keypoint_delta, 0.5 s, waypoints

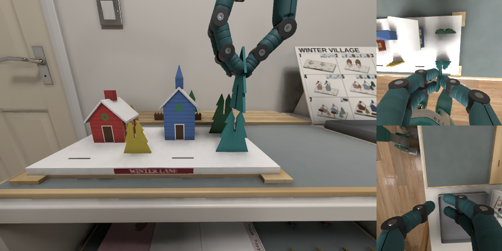R 358 -92 172, -1 100 0, 0 0 100, 13, tips 0 -15 145, 12 14 147, -12 14 147. L 69 -29 181, -10 99 -1, 99 10 -6, 0, tips 0 7 145, 12 -9 146, -12 -7 147. Base. Head 11 17. Camera 122, 0 29 96, 100 0 0

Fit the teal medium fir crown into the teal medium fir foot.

R500500500500500495500500504t500500500i500500500m500500500 L501520500498501499498501500t500493497i500506498m500506498 B500500500
